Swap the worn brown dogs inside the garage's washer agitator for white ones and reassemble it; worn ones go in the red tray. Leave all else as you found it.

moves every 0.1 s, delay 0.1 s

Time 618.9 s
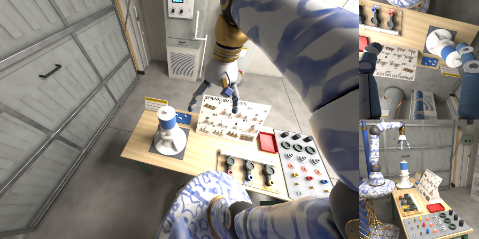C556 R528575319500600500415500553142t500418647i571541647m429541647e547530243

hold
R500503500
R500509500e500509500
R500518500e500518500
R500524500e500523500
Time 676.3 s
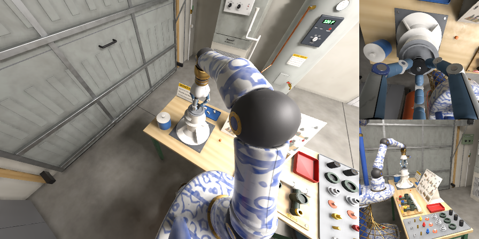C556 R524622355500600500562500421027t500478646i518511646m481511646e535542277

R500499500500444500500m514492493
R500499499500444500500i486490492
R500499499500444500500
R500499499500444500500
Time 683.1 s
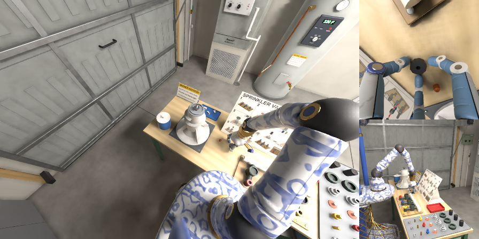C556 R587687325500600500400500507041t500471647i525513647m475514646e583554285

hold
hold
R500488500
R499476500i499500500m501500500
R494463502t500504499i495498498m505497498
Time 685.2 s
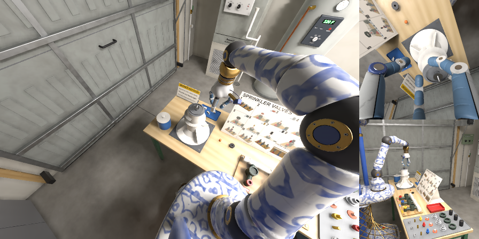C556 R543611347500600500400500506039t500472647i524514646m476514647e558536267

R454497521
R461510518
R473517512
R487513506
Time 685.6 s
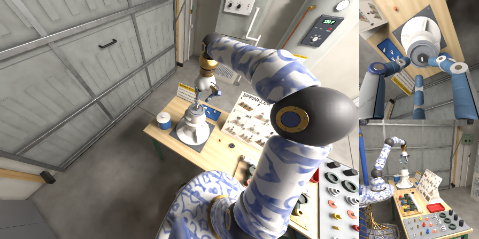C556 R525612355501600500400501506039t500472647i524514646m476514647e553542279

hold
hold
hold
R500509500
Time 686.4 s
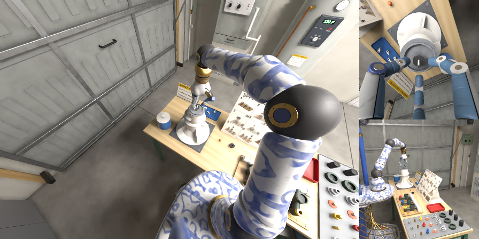C556 R524620355500600500400500506039t500472647i524514646m476514647e553543281

R501516500
R501509500
hold
hold
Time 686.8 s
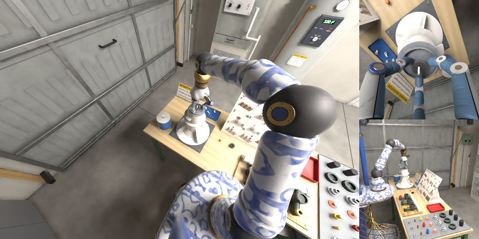C556 R524626355500600500400500506039t500472647i524514646m476514647e554544282

Rt500504499i498499500m503498499
Rt500510499i493496500m508495499
Rt500513500i490494500m511494500
Ri490494500m510494500
Rt500501500i499500500m501500500
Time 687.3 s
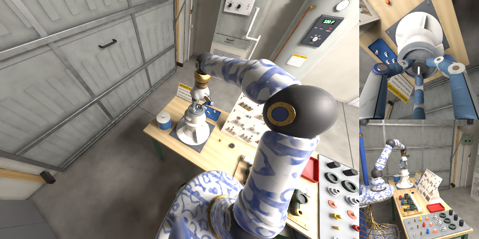C556 R524626355500600500400500506025t500481647i519511647m482511647e554544282

Rt500503497i495498497m505497496
Rt500505496i493496495m507495495
hold
hold
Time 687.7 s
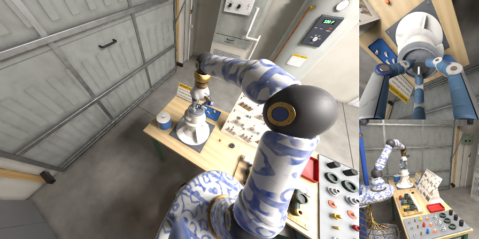C556 R524626355500600500400500506024t500481646i518511646m482510646e554544282

Ri494497498m507496497
hold
R500498500
R500490500
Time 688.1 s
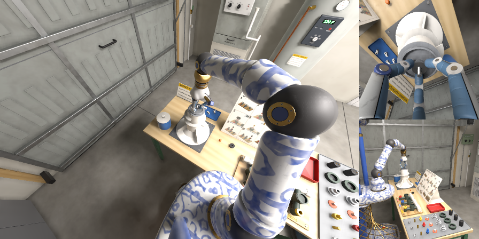C556 R524626355500600500400500506024t500481646i518511646m482510646e554544282

R499481500
R497476501
R492476502
R478479505
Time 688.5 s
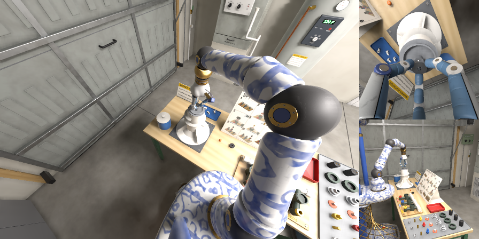C556 R524619355500600501400500506024t500481646i518511647m482510646e553543281

R465484508
R456496511
R453509512
R454520511
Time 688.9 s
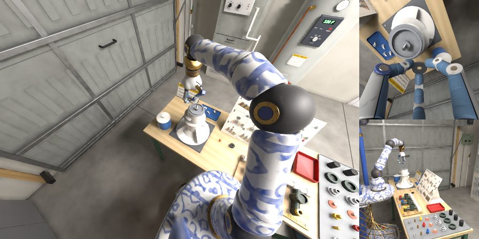C556 R509614359500600500400500506024t500481646i518511647m482510646e545549288

R456527511
R460532510
R462535509
R464537508
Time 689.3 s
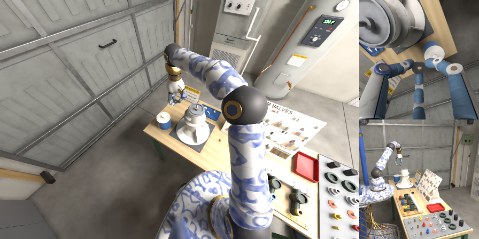C556 R491625363501600500400501506024t500481646i518511647m482510646e535559297

R466538508500500501500
R469540507
R472540507
R479536504
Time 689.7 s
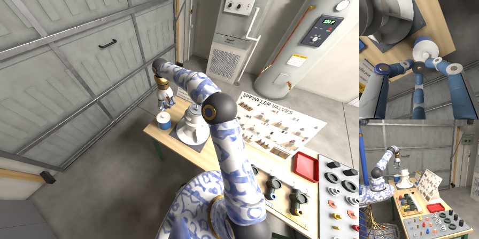C556 R478639366500600499400500506024t500481646i518511647m482510646e527568302

R487530502
R495517501
hold
hold
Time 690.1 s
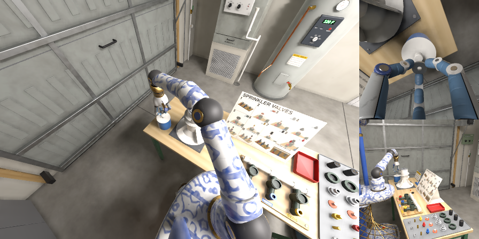C556 R472652367500600500400500506024t500481646i518511647m482510646e522576305

hold
hold
R501506500
R502512500
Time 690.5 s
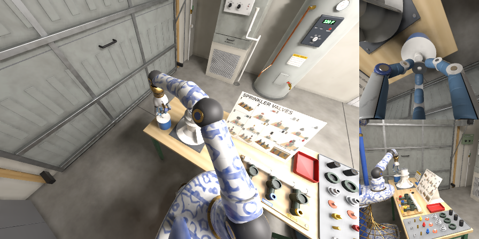C556 R472652367500600500400500506024t500481646i518511647m482510646e523576305

R502516500
R501516500
R500514500
R500511500t500504499i496497498m505497498
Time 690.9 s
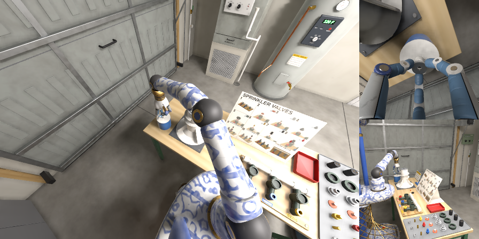C556 R473659367500600500400500506024t500481646i518511647m482510646e523578306

Rt500501499i499499499m502499499
Rt500499500i501500500m499500500
Rt500499500i501501500m499501500
Rt500498500i501501500m498501500
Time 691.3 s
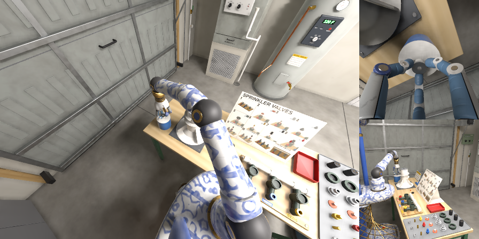C556 R473660367500600500400500506027t500480646i519511647m481511647e523578306

Rt500497500i502502500m498501500
Rt500494500i505503500m495503500
Rt500494500i504502500
R500500500m497502500
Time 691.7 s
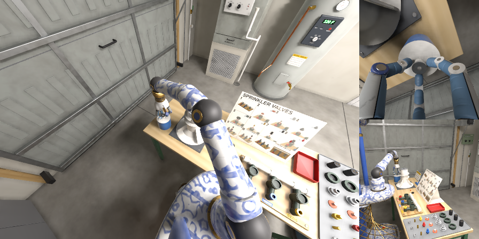C556 R473660367500600500400500506034t500475647i522513647m478513647e523578306

hold
hold
hold
R500487500
R502474499t500503500i498499500m502499500
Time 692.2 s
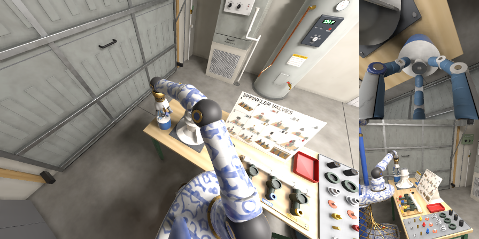C556 R473659367500600500400500506039t500472647i524514647m476514647e523577306

R509460498t500503499i496498499m504498499
R517453496t500502500i498499500m502499500
R524449495t500502499i497498499m504498499
R527449493t500505499i494496498m507496498
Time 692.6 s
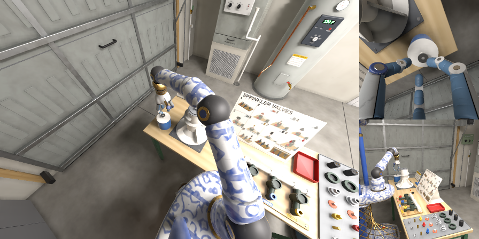C556 R477643366500600500400500506034t500475646i522512646m478512646e526571303

R531450493t500500501i500500501m499500500
R533452492t500499501i502501501m498501501
R535454492t500497501
R538457491
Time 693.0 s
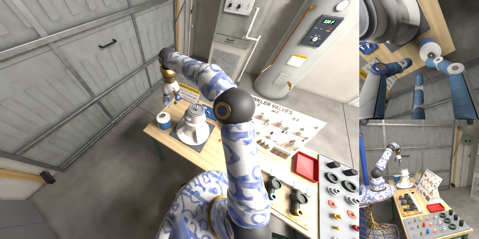C556 R490623363499600500400499506031t500476647i521512647m480512646e534558297

R542463490
R547470488
R551482487
R552495487
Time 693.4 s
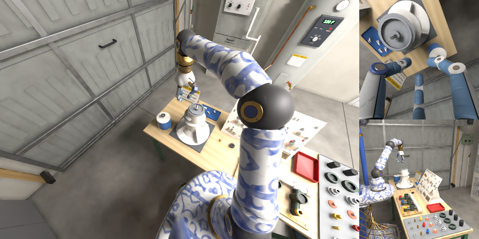C556 R511608358499600500400499506034t500475647i522512647m479512647e547546285

R542509490
R529517493500500499500
R514514496
hold
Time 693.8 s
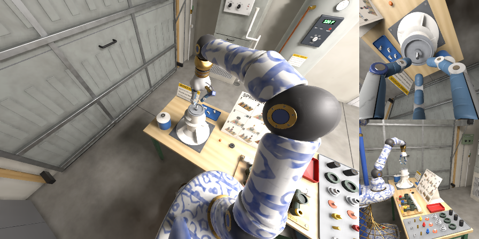C556 R523613355500600500400500506034t500475647i522512647m479512647e552543280

hold
R500500500
hold
hold
R500509500
